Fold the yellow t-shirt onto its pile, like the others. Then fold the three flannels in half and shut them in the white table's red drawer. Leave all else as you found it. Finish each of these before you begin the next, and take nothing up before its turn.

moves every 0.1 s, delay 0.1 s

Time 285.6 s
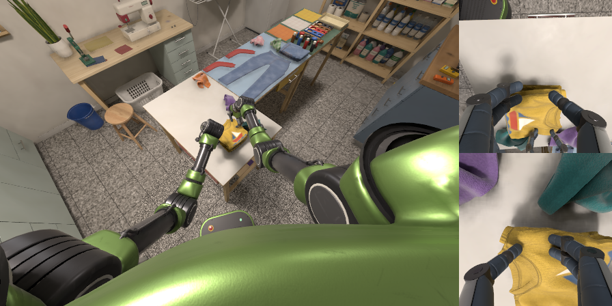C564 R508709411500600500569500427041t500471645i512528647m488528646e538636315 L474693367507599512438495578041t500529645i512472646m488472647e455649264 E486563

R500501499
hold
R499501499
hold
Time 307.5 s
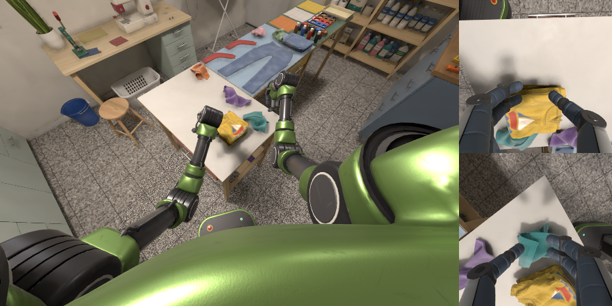C564 R558673413500600500530500405035t500473646i512525647m488525647e555638313 L474673367507599512438494578041t500529645i512472646m488472647e456647269 E486563

R497505475500491500500
R496507474500491500500
R496509475500491500500
R496510475500491500500
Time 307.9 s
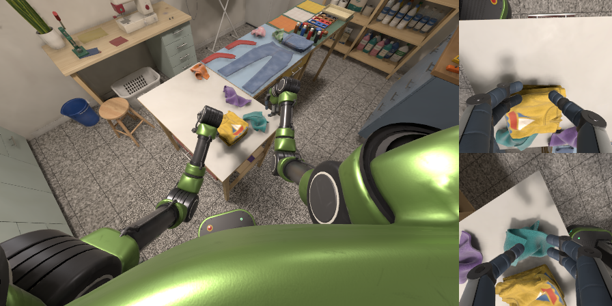C564 R557675405500600500539500408035t500473646i512525647m488525647e555642307 L474673367507599512438495578041t500529645i512472646m488472647e456647269 E486563

R496512476500491500500
R495513477500491500500
R494516478500491500500
R493520480500492500500
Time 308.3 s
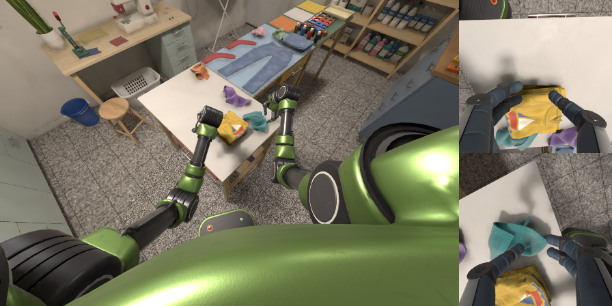C564 R556679398500600501548500412035t500473646i512525647m488525647e555646300 L474673367507599512438495578041t500529645i512472646m488472647e456647269 E486563

R494524483500493500500
R496526488500495500500
R498527493
R499526497500498500500
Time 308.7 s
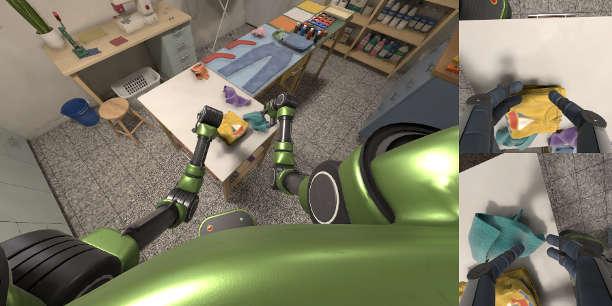C564 R555687393500600500554500416035t500473646i512525647m488525647e554649295 L474673367507599512438494578041t500529645i512472646m488472647e456647269 E486563

R498526499
R498525499
R498522499
R499515499
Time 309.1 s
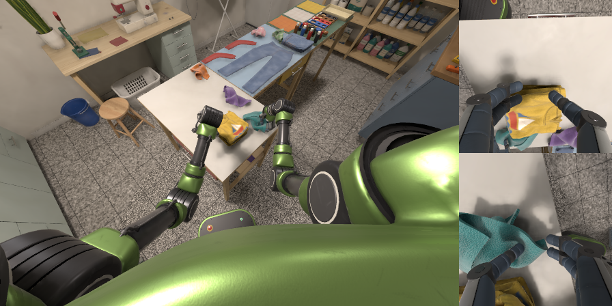C564 R554695393500600500555500417035t500473646i512525647m488525647e554649293 L474673367506599512438494578041t500529645i512472646m488472647e456647269 E486563

hold
R499503499
hold
hold
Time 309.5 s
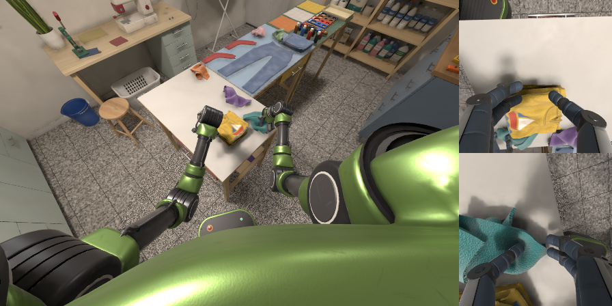C564 R554698393500600500555500417035t500473646i512525647m488525647e554649293 L474673367506599512438494578041t500529645i512472646m488472647e456647269 E486563

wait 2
R500500499
R500501499
R500502499
R499502499
R499503499
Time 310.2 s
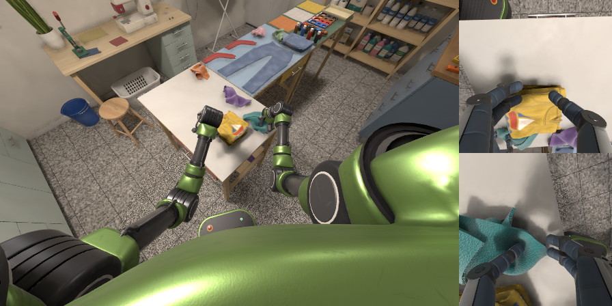C564 R554699393500600500555500417035t500473646i512525647m488525647e554649293 L474673367506599512438494578041t500529645i512472646m488472647e456647269 E486563

R499503499
R499503498
R499503498
R499503499
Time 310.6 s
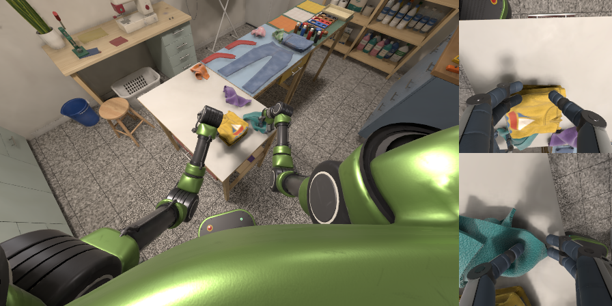C564 R554700393500600500555500417035t500473646i512525647m488525646e554649293 L474673367507599512438494578041t500529645i512472646m488472647e456647269 E486563

R500502499
hold
R500500499
R499501499
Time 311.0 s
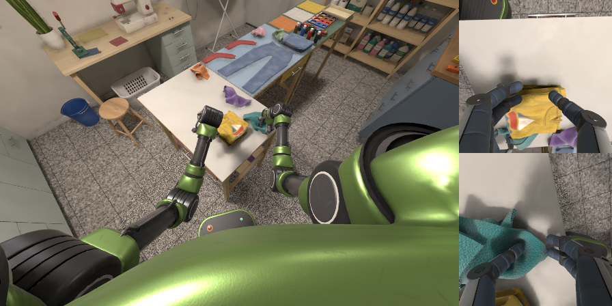C564 R554701393500600500555500417035t500473646i512525647m488525646e554649292 L474673367506599512438495578041t500529645i512472646m488472647e456647269 E486563

hold
R499501499
hold
hold
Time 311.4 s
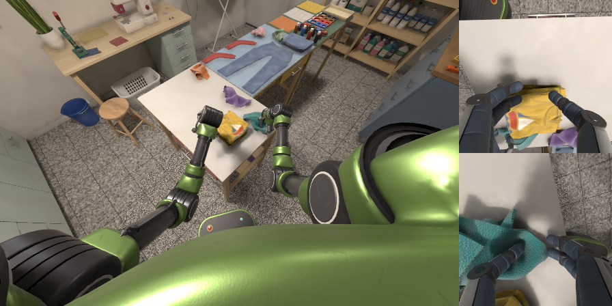C564 R554702393500600500555500417035t500474646i512525647m488525646e554650292 L474673367507599512438494578041t500529645i512472646m488472647e456647269 E486563

hold
Rt500505500i500495500m500495500
R500500499
R500501499t500505500i500495500
Rt500505500i500494500m500495500
R499501498t500505500i500495500m500495500
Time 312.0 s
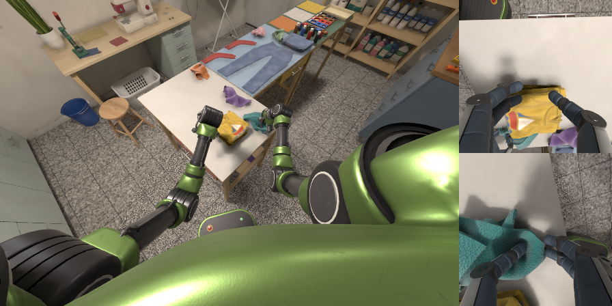C564 R554702393500600500555500417026t500478646i512521647m488521646e554650292 L474673367507599512438494578041t500529645i512472646m488472647e456647269 E486563

R499501498t500505500i500494500
R499502498t500505500i500494500m500495500
Rt500505500i500494500m500495500
Rt500505500i500494500m500495500
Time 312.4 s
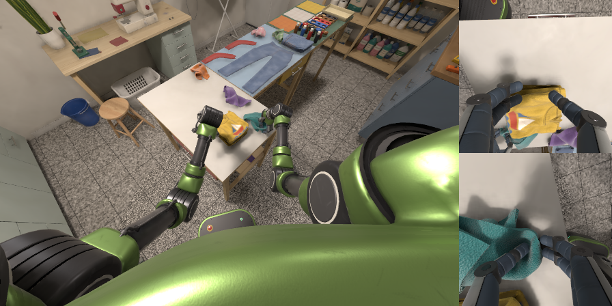C564 R554702394500600501555501417016t500483646i512515647m488517646e554650292 L474673367507599512438494578041t500529645i512472646m488472647e456647269 E486563

Rt500505500i500494500m500495500
Rt500505500i500494500m500495500
Rt500505500i500494500m500495500
Rt500500499i500493500m500494500
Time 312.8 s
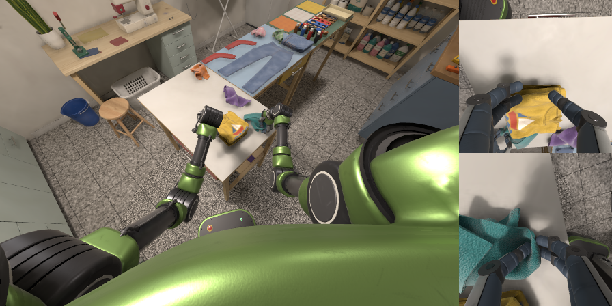C564 R554702394500600501555501417007t500487646i512509647m488512647e554650293 L474673367507599512438494578041t500529645i512472646m488472647e456647269 E486563

Rt500500499i500493499m500493499
Ri500493498m500493499
Rt500501500m500493499
Rt500501500i500495499m500493499
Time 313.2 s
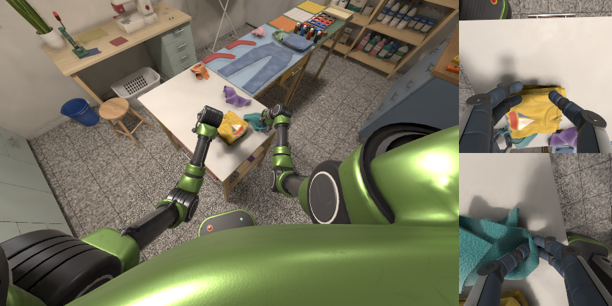C564 R554702394500600501555501417004t500485646i512505648m488509648e554650293 L474673367507599512438494578041t500529645i512472646m488472647e456647269 E486563

Rt500505498i500494497m500494497
Rt500516493i500486493m500487493
Rt500525487i500479488m500480489
Rt500528485i500477487m500477488
hold
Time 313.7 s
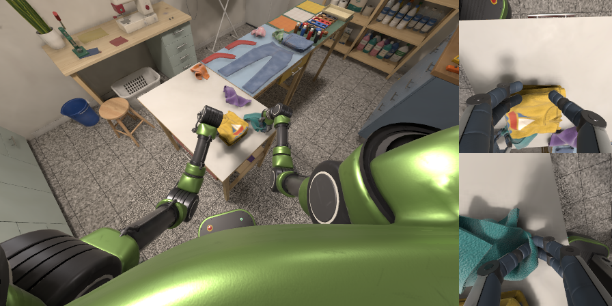C564 R554702394500600501555501417001t500487645i512503647m488506647e554650292 L474673367507599512438495578041t500529645i512472646m488472647e456647269 E486563

Rt500526486
Rm500479489
hold
R499502498
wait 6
R500502498
hold
hold
hold
hold
hold
R499496499
R499490499
R499483500
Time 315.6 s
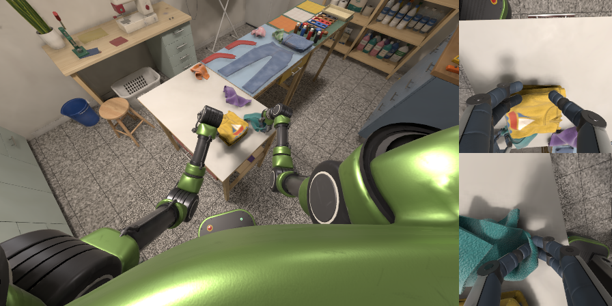C564 R554702394500600501555501417000t500487644i512502647m488506646e554650293 L474673367507599512438494578041t500529645i512472646m488472647e456647269 E486563

R499477501
R499474502
R498472503
R498471504
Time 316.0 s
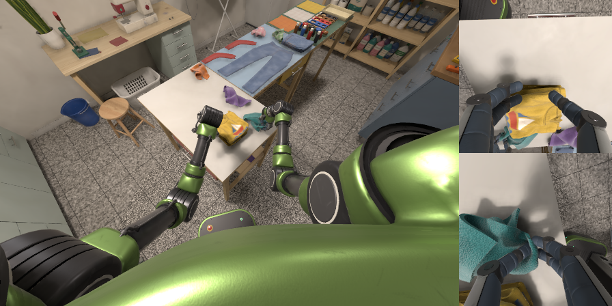C564 R554697394500600500555500417000t500487644i512502647m488506646e554649293 L474673367506599512438494578041t500529645i512472646m488472647e456647269 E486563

R499470505502500500500
R499470506503500500500
R499469507504500500500
R499469508504500500500
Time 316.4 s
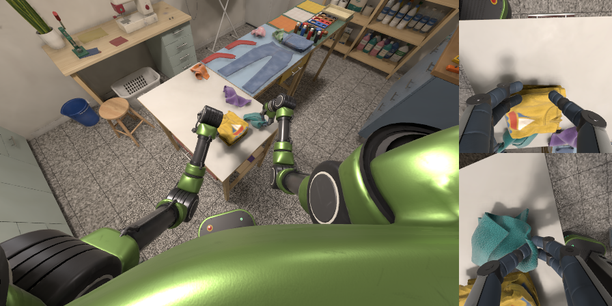C564 R554688396500600502555502417000t500487644i512502647m488506646e554648295 L474673367506599512438495578041t500529645i512472646m488472647e456647269 E486563

R499468510504500500500
R499468512504500500500
R499467513505500499500
R500467512505500499500
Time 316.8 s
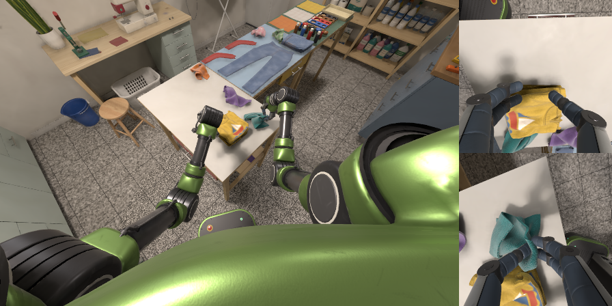C564 R554678399500600506555505417000t500487644i512502647m488506646e554647298 L474673367507599512438494578041t500529645i512472646m488472647e456647269 E486563

R500467512505500500500
R500466511505500500500
R500467509505500500500
R499466509506500500500
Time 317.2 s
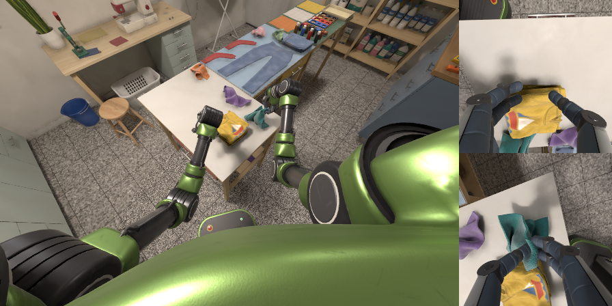C564 R554668403500599511555509417000t500487644i512502647m488505646e555645302 L474673367507599512438494578041t500529645i512472646m488472647e456647269 E486563

R499466508507500500500
R499467507507500500500
R499467506507500500500
R499469506506500500500
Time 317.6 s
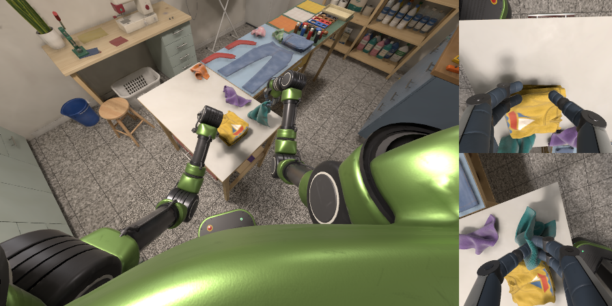C564 R554657407500598518555515418000t500487644i512502647m488505646e555643305 L474673367506599512438494578041t500529645i512472646m488472647e456647269 E486563

R500470505506500500500
R500471505505500499500
R500472505506500499500
R499474504505500500500
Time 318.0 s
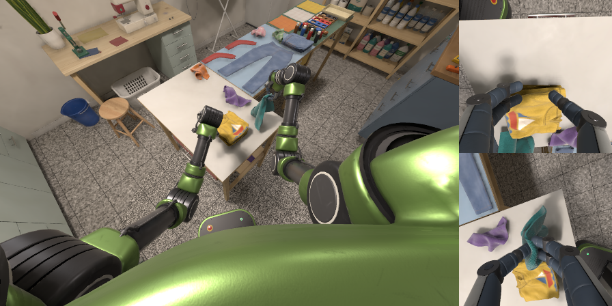C564 R554648409501597524555520419000t500487644i512502647m488505646e555642307 L474673367506599512438494578041t500529645i512472646m488472647e456647269 E486563

R499476503505500500500
R499477502505500500500
R499479502
R499481502504500500500
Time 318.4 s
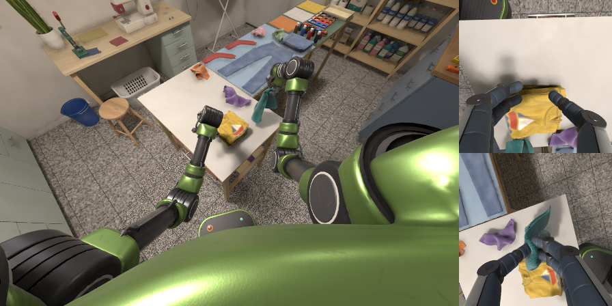C564 R554640411501595530555524420000t500487644i512502647m488505646e555640309 L474673367506599512438495578041t500529645i512472646m488472647e456647269 E486563

R499483501
R500488500503500500500
hold
hold
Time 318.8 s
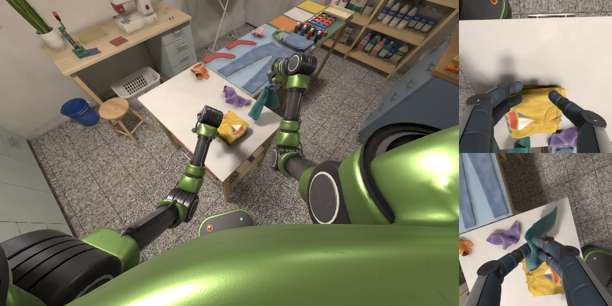C564 R554635412501594533556527421000t500487644i512502647m488505646e556639311 L474673367506599512438494578041t500529645i512472646m488472647e456647269 E486563

hold
hold
hold
hold
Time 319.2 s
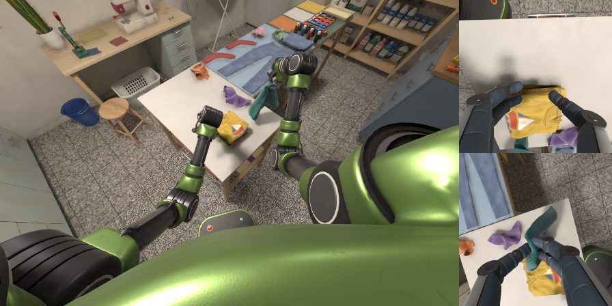C564 R554635412501594534556528422000t500487644i512502647m488505646e556639311 L474673367506599512438494578041t500529645i512472646m488472647e456647269 E486563

hold
hold
hold
hold
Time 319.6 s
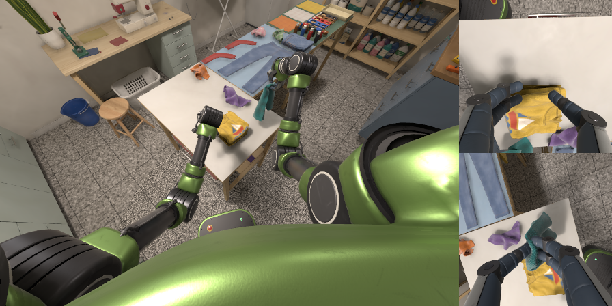C564 R554635412501594534556528422000t500487644i512502647m488505646e556639311 L474673367506599512438494578041t500529645i512472646m488472647e456647269 E486563

hold
hold
hold
hold
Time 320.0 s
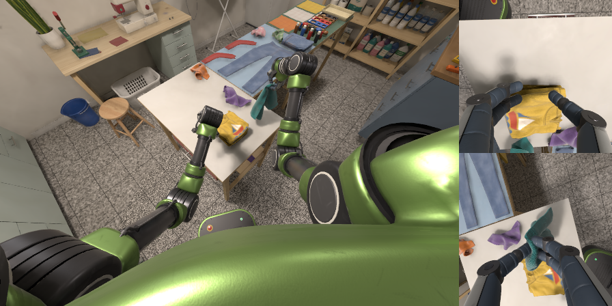C564 R554635412501594534556528422000t500487644i512502647m488505646e556639311 L474673367506599512438494578041t500529645i512472646m488472647e456647269 E486563

hold
R499496499 L499497499
R499490499e499490501 L499491499e500491502
R499482499e499482501 L499482499e500482501
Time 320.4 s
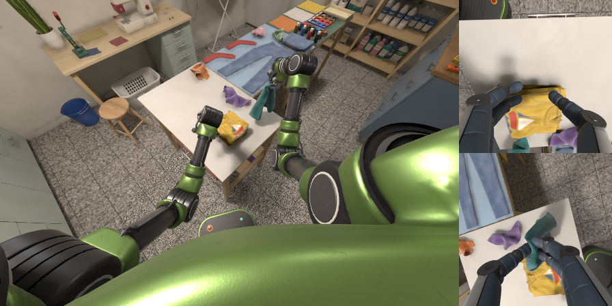C564 R554634412501594534556528422000t500487644i512502647m488505646e556639311 L474673367506599512438495578041t500529645i512472646m488472647e456647269 E486563

R499473498e499474502 L499473499e500474502
R499466498e500470504 L499467498e501471503
R499466498e500470503 L500467498e501471503
R499468499e500470503 L500469499e501471502
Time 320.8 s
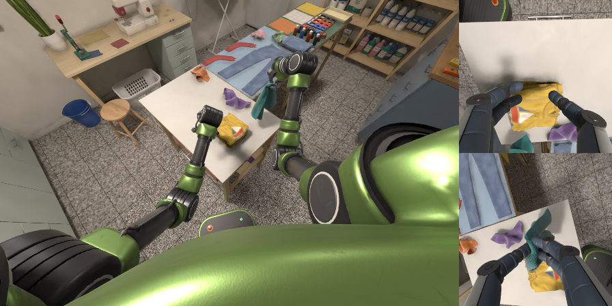C564 R554634412501594534556528422000t500487644i512502647m488505646e556639311 L474672367507599512438494578041t500529645i512472646m488472647e456647269 E486563

R499469499e500470502 L500470499e501471502
R499470499e500470502 L499470499e500471502
R499470498e500471501 L499471499e500471501
R499471498e500471501 L499471498e500471501
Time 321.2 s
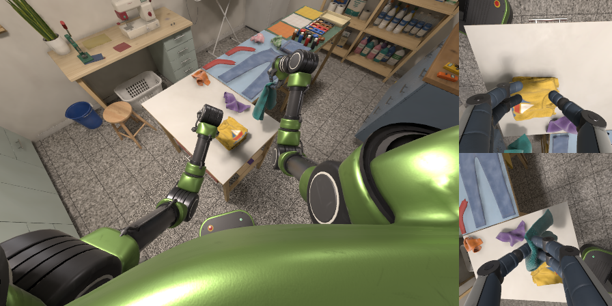C564 R554633412501594534556528422000t500487644i512502647m488505646e556639312 L474671367506599512438494578041t500529645i512472646m488472647e456647269 E486563

R499471498e500471501 L499472498e500471501
R499471498e500471501 L499472498e500471501
R499472498e500471501 L499472499e500471501
R499475499e499472499 L499476499e500472500
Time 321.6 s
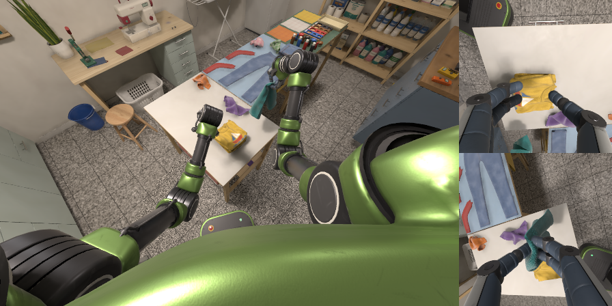C564 R554633412501594534556528422000t500487644i512502647m488505646e556639312 L474671367507599512438494578041t500529645i512472646m488472647e456647269 E486563

R499481499e499477498 L499482499e500476500
hold
hold
R499498498
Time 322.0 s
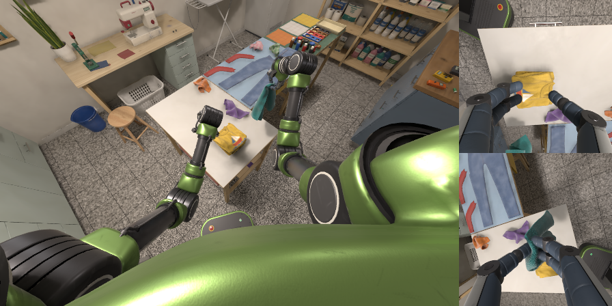C564 R554634412501594534555528422000t500487644i512502647m488505646e556639311 L474673367506599512438495578041t500529645i512472646m488472647e456647269 E486563

hold
hold
hold
hold
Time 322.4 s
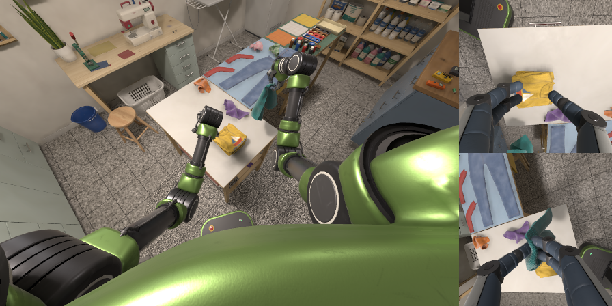C564 R554635412501594534556528422000t500487644i512502647m488505646e556640311 L474673367506599512438495578041t500529645i512472646m488472647e456647269 E486563

hold
hold
hold
hold
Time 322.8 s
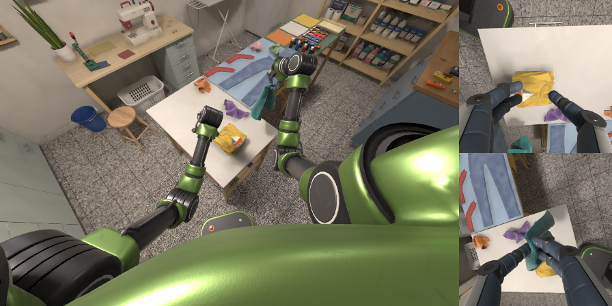C564 R554635412501594534556528422000t500487644i512502647m488505646e556640311 L474673367506599512438494578041t500529645i512472646m488472647e456647269 E486563

hold
hold
hold
hold
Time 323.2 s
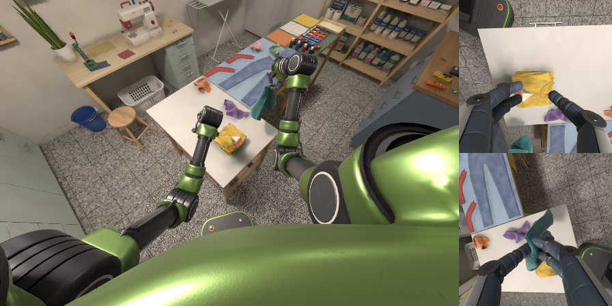C564 R554635412501594534556528422000t500487644i512502647m488505646e556640311 L474673367506599512438495578041t500529645i512472646m488472647e456647269 E486563

hold
hold
hold
hold
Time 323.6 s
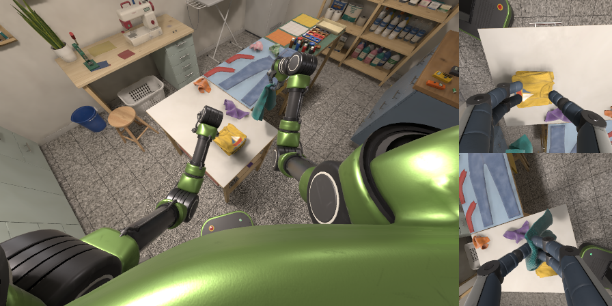C564 R554635412501594534556528422000t500487644i512502647m488505646e556640311 L474673367507599512438494578041t500529645i512472646m488472647e456647269 E486563

hold
hold
hold
hold
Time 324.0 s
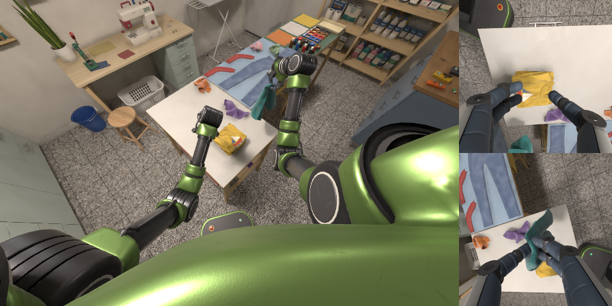C564 R554635412501594534556528422000t500487644i512502647m488505646e556640311 L474673367506599512438494578041t500529645i512472646m488472647e456647269 E486563

hold
hold
hold
B500502499
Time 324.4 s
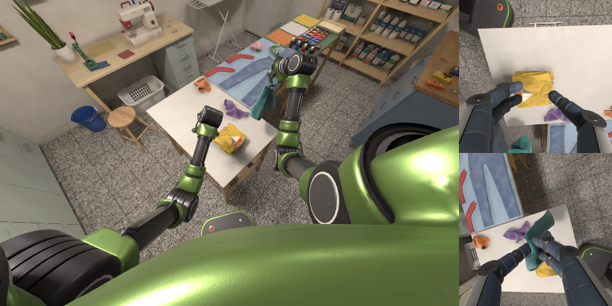C564 R554635412501594534556528422000t500487644i512502647m488505646e556640311 L474673367506599512438494578041t500529645i512472646m488472647e456647269 E486563

B502510493
B505522483
R496498498 B508534472
B511545464
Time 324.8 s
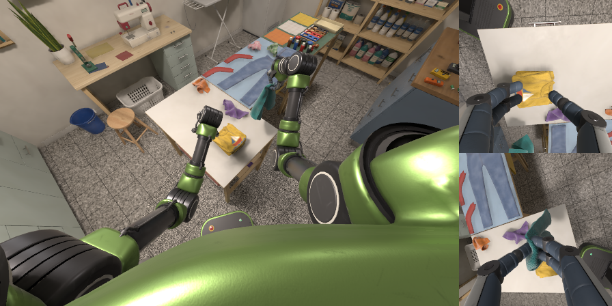C564 R553635412501594534555528422000t500487644i512502647m488505646e553640311 L473673367506599512438494578041t500529645i512472646m488472647e453647268 E486563

B513554459
B514559455
B515561452
B515560452
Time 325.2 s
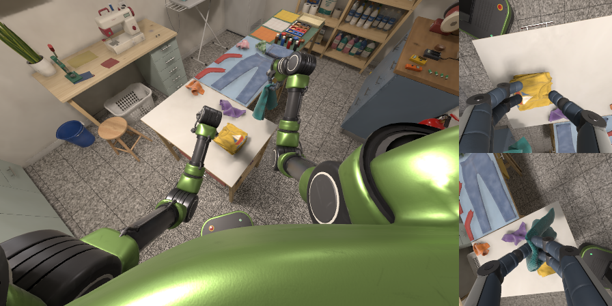C564 R553634412501594534556528422000t500487644i512502647m488505646e555640311 L473673367507599512438495578041t500529645i512472646m488472647e455647269 E486563

B514556455
B513549460
B511541467
B507531476
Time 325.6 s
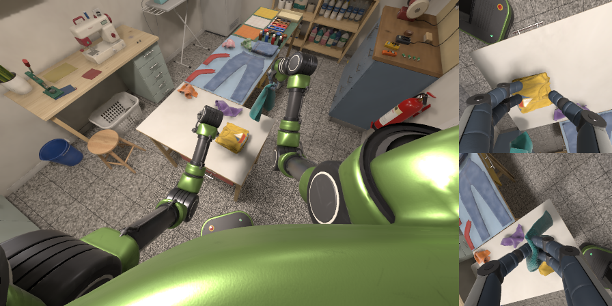C564 R554634412501594534556528422000t500487644i512502647m488505646e557640311 L475673367507599512438495578041t500529645i512472646m488472647e457647269 E486563

B504518485
B501507494
B501504498
B503508496
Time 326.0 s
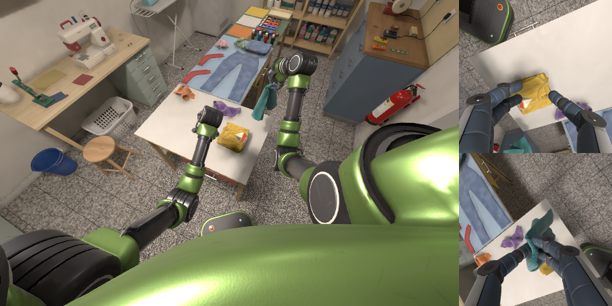C564 R555634412501594534556528422000t500487644i512502647m488505646e558640311 L475673367507599512438495578041t500529645i512472646m488472647e458647269 E486563

B507514492
B509520489
B511526486
B514531483
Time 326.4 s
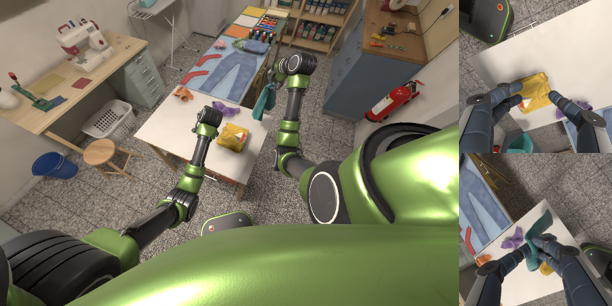C564 R553635412501594534555528422000t500487644i512502647m488505646e553640311 L473673367506599512438494578041t500529645i512472646m488472647e453647269 E486563

B516535480
B518539477
B520543475
B522547473
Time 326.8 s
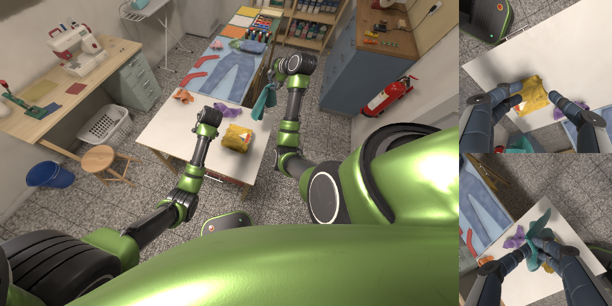C564 R554635412501594534556528422000t500487644i512502647m488505646e555640311 L474673367507599512438494578041t500529645i512472646m488472647e456647269 E486563

B524551471
B526555469
B527558467
B528560466
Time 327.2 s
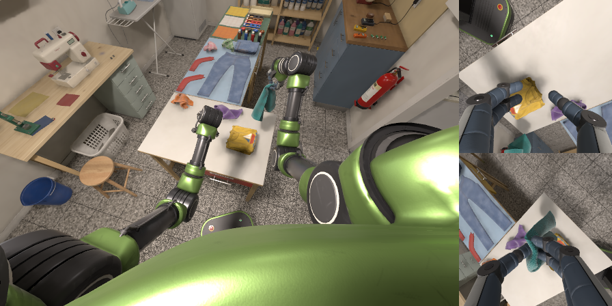C564 R553635412501594534556528422000t500488644i512502647m488505646e555640311 L473673367506599512438494578041t500529645i512472646m488472647e455647269 E486563

B529562465
B530563464
B531564462
B532566462
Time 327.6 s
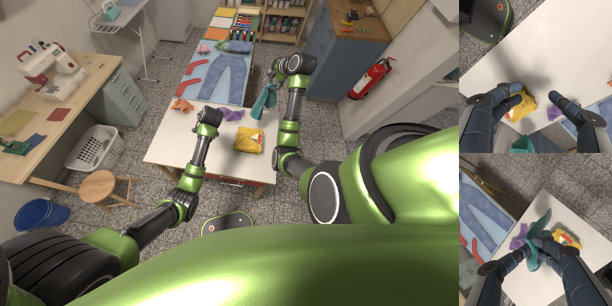C564 R554635412501594534556528422000t500488644i512502647m488505646e556640311 L474673367506599512438494578041t500529645i512472646m488472647e456647269 E486563

B532567462
B531566462
B531565462
B531565463
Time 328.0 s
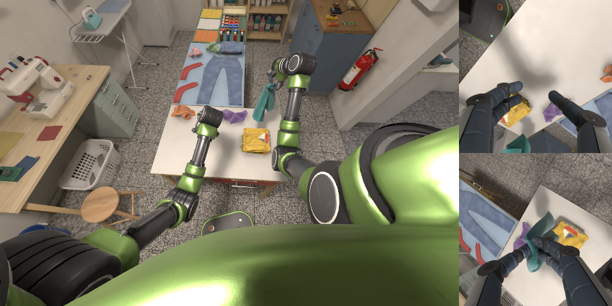C564 R554635412501594534556528422000t500488644i512502647m488505646e556640311 L474673367507599512438495578041t500529645i512472646m488472647e456647269 E486563

B530564464
B529562465
B528559466
B527557467
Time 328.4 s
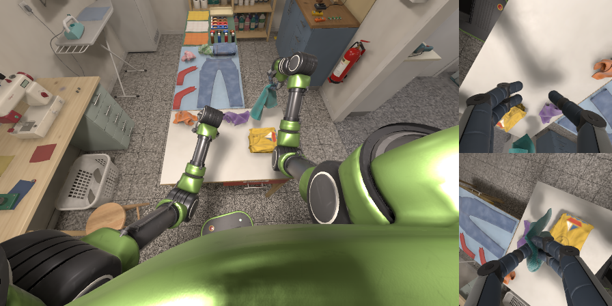C564 R554635412501594534556528422000t500488644i512502647m488505646e556640311 L474673367507599512438495578041t500529645i512472646m488472647e456647269 E486563

B526554469
B524551471
B522547473
B519543475
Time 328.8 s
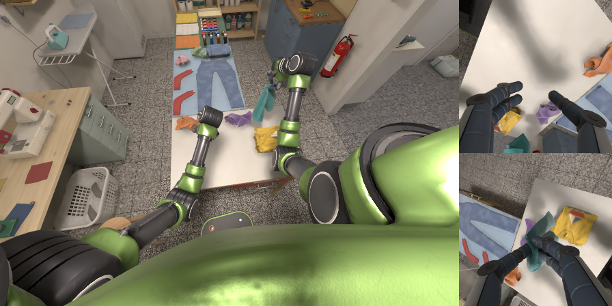C564 R554635412501594534556528422000t500488644i512502647m488505646e556640311 L474673367507599512438495578041t500529645i512472646m488472647e456647269 E486563

B517538478
B516534481
B514529483
B511524486
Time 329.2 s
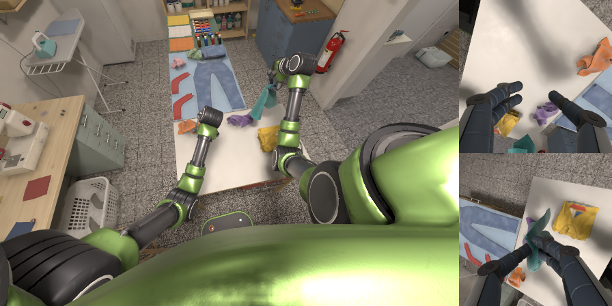C564 R554634412501594534556528422000t500488644i512502647m488505646e556640311 L475673367507599512438495578041t500529645i512472646m488472647e457647269 E486563

B508519489
B506514492
B504508495
hold
